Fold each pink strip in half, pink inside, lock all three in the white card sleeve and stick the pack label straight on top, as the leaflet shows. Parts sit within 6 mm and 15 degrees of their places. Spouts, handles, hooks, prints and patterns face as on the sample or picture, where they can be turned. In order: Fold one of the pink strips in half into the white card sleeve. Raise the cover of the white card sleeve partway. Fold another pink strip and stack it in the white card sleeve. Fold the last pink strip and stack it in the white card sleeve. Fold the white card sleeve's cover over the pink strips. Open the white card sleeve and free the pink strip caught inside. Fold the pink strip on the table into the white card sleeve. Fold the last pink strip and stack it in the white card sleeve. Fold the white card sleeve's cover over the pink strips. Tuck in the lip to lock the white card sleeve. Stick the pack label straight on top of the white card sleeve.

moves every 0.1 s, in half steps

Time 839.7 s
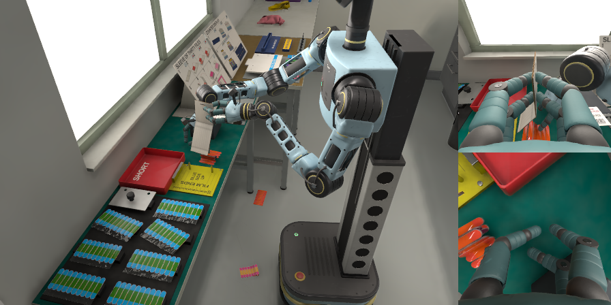C537 R456711551469595490438488578012t518502626i519530631m481496621r481426628e543663588 L475664532407517532532500595000t519506629i519495629m481496630r481507629e568685458

R498470508 L514496494
R495468509 L515494492
R497468510 L513496491
R497470510 L511494493e498498493
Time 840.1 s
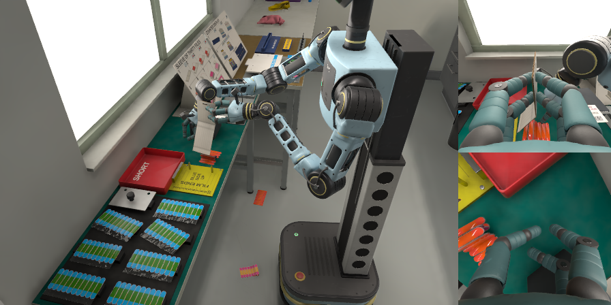C537 R455706553469594490438488578012t518502626i519530631m481496621r481427628e542662589 L477663531407517532532500595000t519506629i519495629m481496630r481507629e569686457

R498480506 L508496494501498498500
hold
hold
L502498499500500500500
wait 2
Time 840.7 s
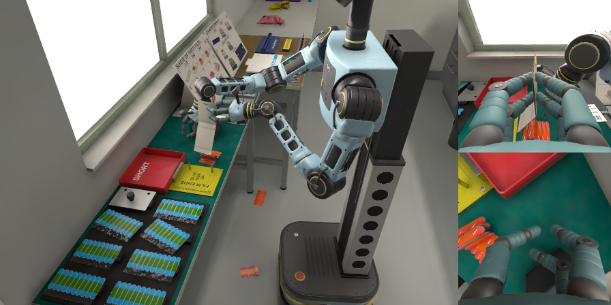C537 R455704553469594490438488578012t518502626i519530631m481496621r481427628e542661589 L478662530407518531531500595000t519506629i519495629m481496630r481507629e569685457

hold
R502498501 L502500501
R504498501 L504500501
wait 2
R502498499
hold
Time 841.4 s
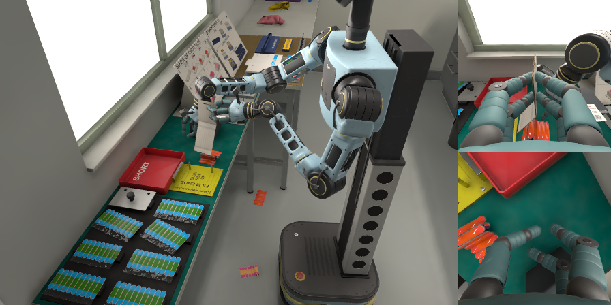C537 R455704553469594490438488578012t518502626i519530631m481496621r481427628e542661590 L478662531407518531531500595000t519506629i519495629m481496630r481507629e570685457

hold
R502484494500496500500t500471505i500503500m500538510r500539503 L497492482495508503500
R502470488498492499500t500456505i500515500m500550510r500527503 L492484466492518506500
R508458473497482497500t500456505i500520500m500551508r500518502 L485476445486528510500
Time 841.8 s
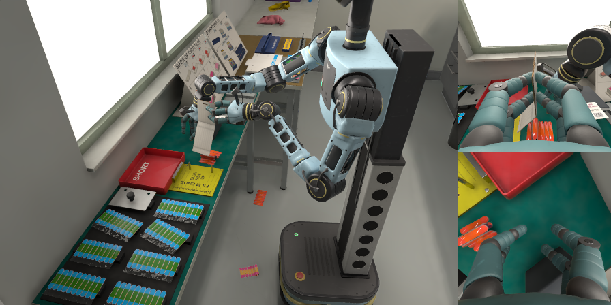C537 R455701552469594489436488576048t518472632i519536632m481527631r481452632e541661589 L477661528408517536537503593000t519506629i519495629m481496630r481507629e568685453

R517458459495474496500t500469500m500532501r500501498 L483472432482536511500e449462365
R525468451493470496500r500497499 L484478422479540513500e449444344
R532484449493468496500 L488488421479542514500e460424337
R536494450494470494500 L492500422479542514500e473408341
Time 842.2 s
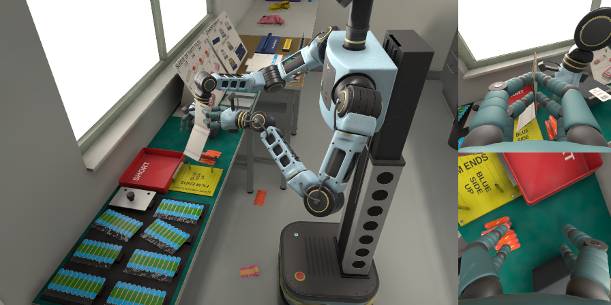C537 R459696544474595481424492564083t518451631i519550632m481549631r481450631e540660589 L475658516417515554556517581000t519506629i519495629m481496630r481507629e561678430

R537500453495470494500 L496506424479542514500e483390351
R537504455494472494500 L496514424477540514500e485374364
R537504455493472496500 L498518424478540512500
R534504458493472496500 L499518429479540513500
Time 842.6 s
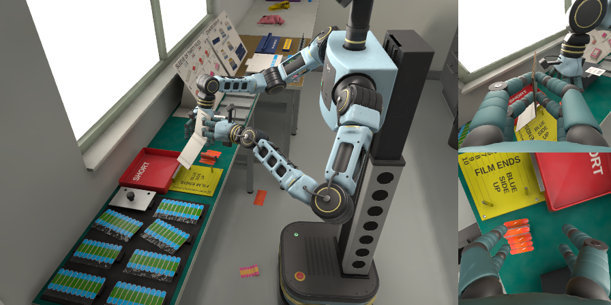C537 R465697536480595474414496551084t518450631i519550631m481550631r481450631e541661587 L474661504431517570571531563000t519506629i519495629m481496630r481507629e558658406

R533502460495474496500 L498518430480538511500
R529502465495476496500 L496516436484532510500
R526502468497480497500 L495514440487526509500
R519500479497486497500 L497510455490516505500
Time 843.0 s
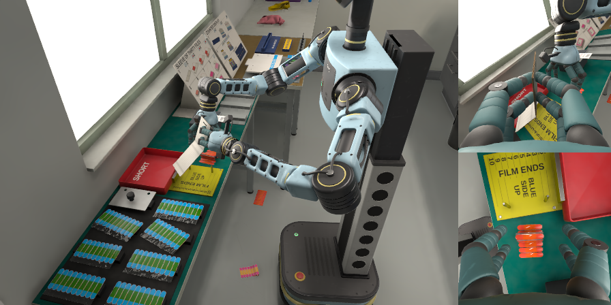C537 R469698531486594470408499540084t518450631i519550631m481550631r481450631e541662586 L474663495443520580579540547000t519506629i519495629m481496630r481507629e555635396

L500506473
L503504490496504501500i499539463m499537468r499462470
L504500501
hold
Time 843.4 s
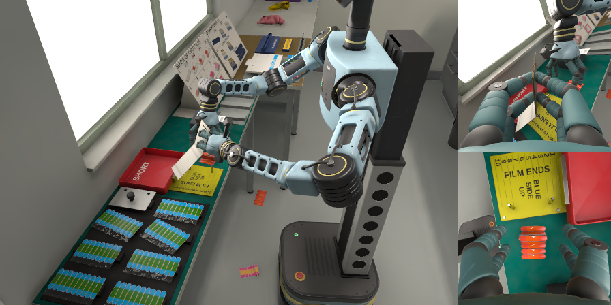C537 R470698529487594469407500537084t518450631i519550631m481550631r481450631e541662585 L474664492446521581580542543000t519506629i519495629m481496630r481507630e554628394

hold
hold
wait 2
R503500503 L503500505
R503500505
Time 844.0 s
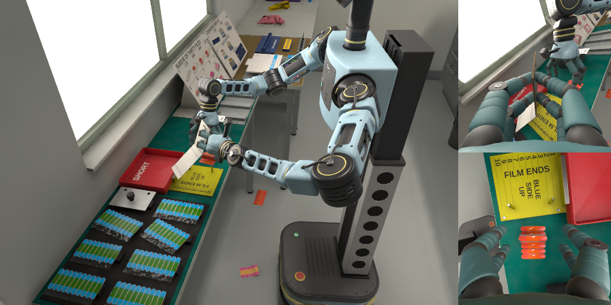C537 R470698529487594468407500537084t518450631i519550631m481550631r481450631e541662585 L474664492446521581580542542000t519506629i519495629m481496630r481507630e554628395

L503500505
hold
L503498503
hold
L503498503
R502502501
